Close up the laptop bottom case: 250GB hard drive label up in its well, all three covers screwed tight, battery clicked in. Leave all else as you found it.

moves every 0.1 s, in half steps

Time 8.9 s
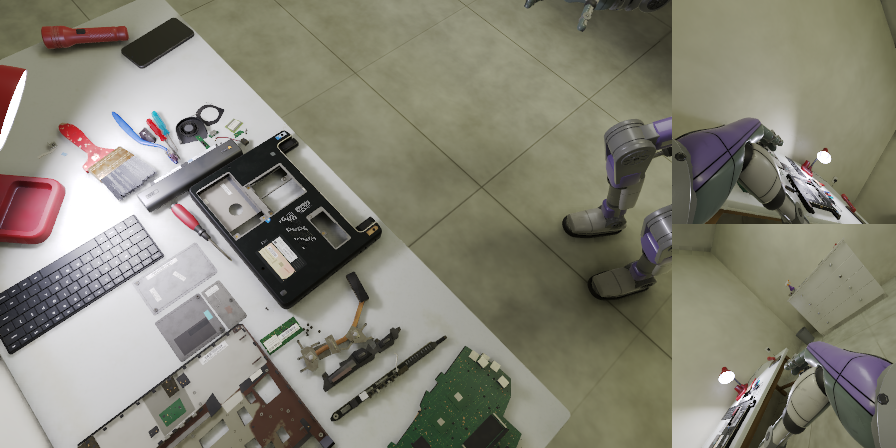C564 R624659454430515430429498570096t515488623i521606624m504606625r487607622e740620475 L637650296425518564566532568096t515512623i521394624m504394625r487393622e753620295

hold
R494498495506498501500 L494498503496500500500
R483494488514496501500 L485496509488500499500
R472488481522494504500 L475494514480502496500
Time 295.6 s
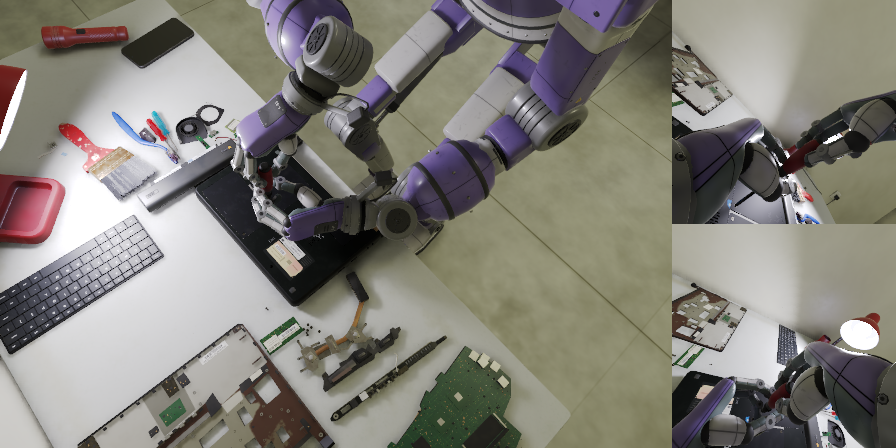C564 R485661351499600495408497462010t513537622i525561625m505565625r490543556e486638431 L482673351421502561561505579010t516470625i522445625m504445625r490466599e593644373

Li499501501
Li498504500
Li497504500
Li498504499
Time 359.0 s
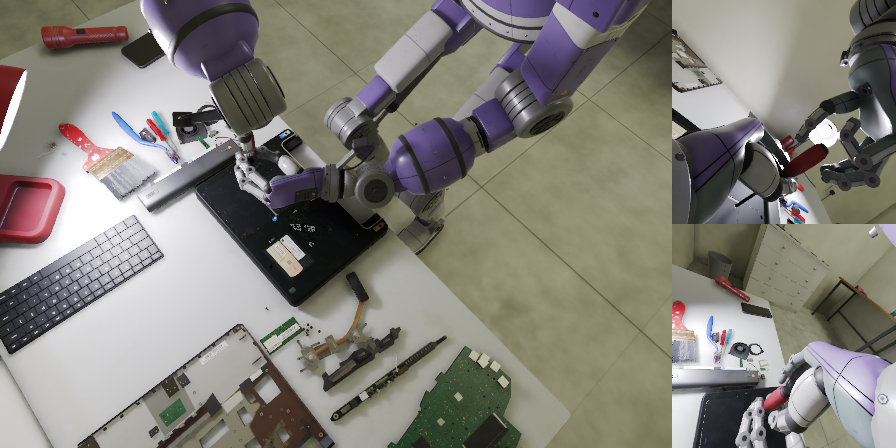C564 R476659367500600497490503599040t515519624i524574625m506574625r490540566e451584403 L474673366421502561561505579010t516470625i521446626m504445625r490466600e589644379

R498500496500500500500t500502500m500499500
R498502496t500508500i500494500m500493500
R498504496t500512500i500489500m500488500
R498504498500502500500t500512500i500490500m500488500
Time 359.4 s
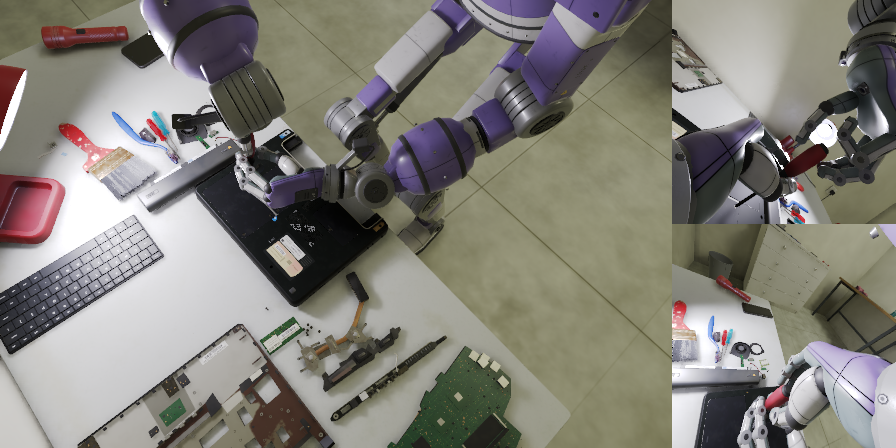C564 R476659367500600497490503599032t515524625i524571625m506570625r490540566e451585403 L474673366421502561561505579010t516470625i521446626m504445625r490466600e589644379

R498504498t500505500i500491500m500495500
R500504500i500496500m500498500
R500506500t500501499i500501500 Li500500499
R500506500500502500500t502518494i499495498m499492497r500500499
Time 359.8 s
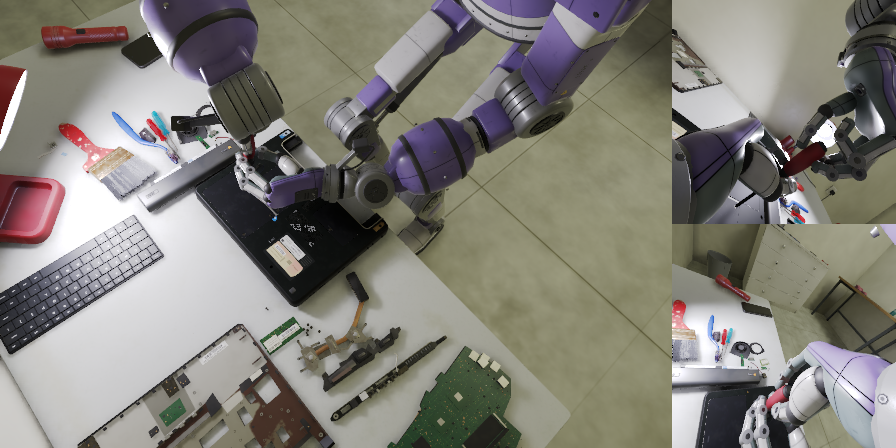C564 R476660366500600497491503600018t515530625i524562625m506563625r490540566e451585403 L474673366421502561561505579010t516470625i521446626m504445625r490466600e589644379

R500506500t504534486i498487495m499485493r500500497
Rt506542478i497480492m499479489
R500504500t505539479i497479491r500500497
R502504500i496479491m498479489r500500497 Li500502501
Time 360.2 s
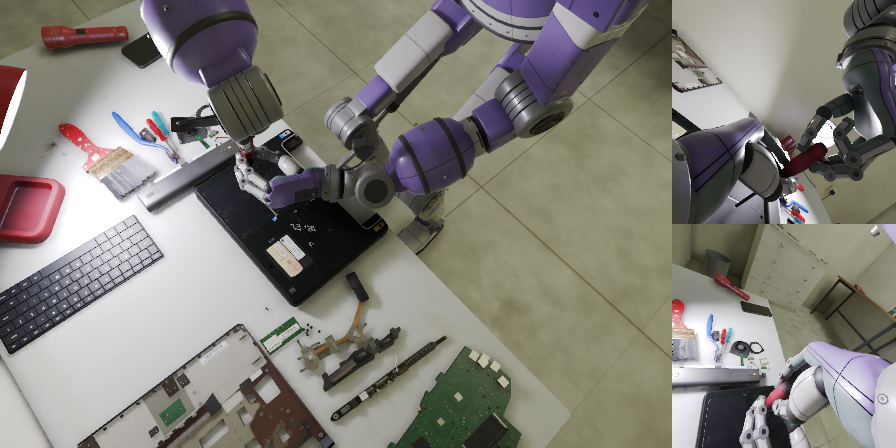C564 R476661366500600497492503600013t515534624i526562625m510563625r490540563e451586403 L474673366421502561561505579010t516470625i521445625m504445625r490466600e589644379

R502504500500502500500m495478489 Li499505500
Rt506535482i494482493m495479490r500500497 Li499506499
Rt506533484i495483493m496481491r500501497 Li500503499
Rt507530486i496483494 Li501499500
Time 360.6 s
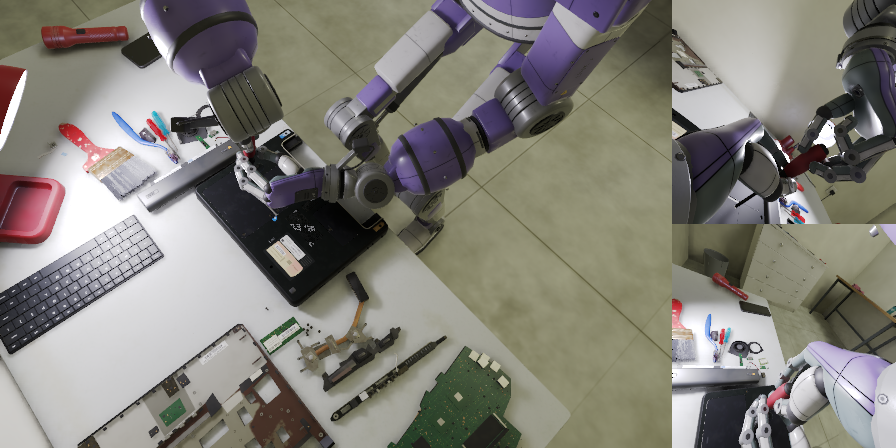C564 R476661366500600497493503600011t514535623i524562625m503561625r490540560e451586403 L474673366421502561561505579009t516470625i520448626m504445625r490466600e589644379

Rt506529486m503487493r500501498 Li501493501
Rt503528487r500501498 Li501492501
Rt501527488i497483493m500488494 Li501492501
Rt500526489r500501499 Li500501499
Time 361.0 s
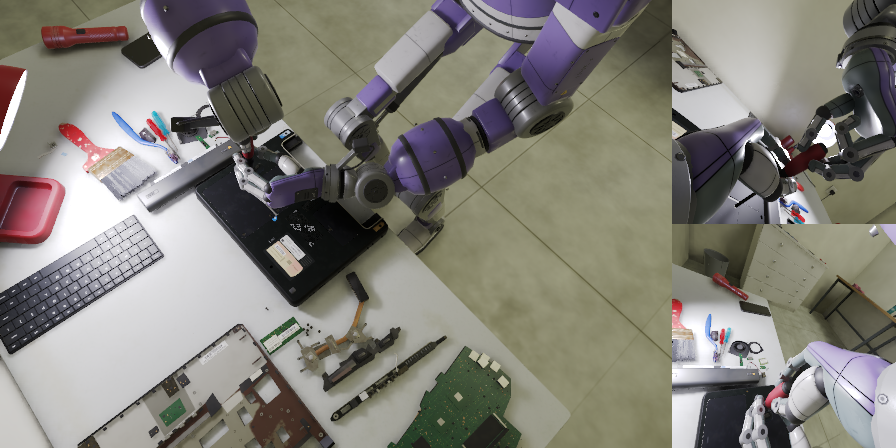C564 R476661366500600497493503600012t518535624i525563625m506560625r490542557e451586403 L474673366421502561561505579013t516470625i522439627m504445625r490466600e589644379

R500500500r500501499 Li499506499
Ri496483494
hold
hold
